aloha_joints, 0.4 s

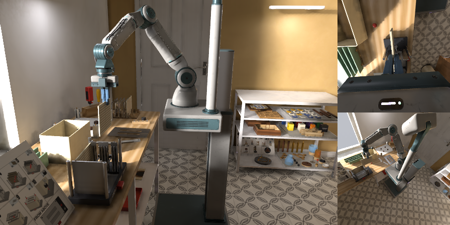R joints -6 32 49 103 -27 55 -24, 421 342 318, 0 5 -100, -100 1 0, 3. Torso joints 598. Base. Camera 74 1491 623, 5 -96 -29, -100 -6 1
[-0.103, 0.555, 0.858, 1.804, -0.469, 0.968, -0.415, 0.03, 0.598, 0.000, 0.000, 0.000]

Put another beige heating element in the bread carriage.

[-0.415, 0.733, 0.783, 1.467, -0.524, 1.105, -0.282, 0.00, 0.598, 0.000, 0.000, 0.000]
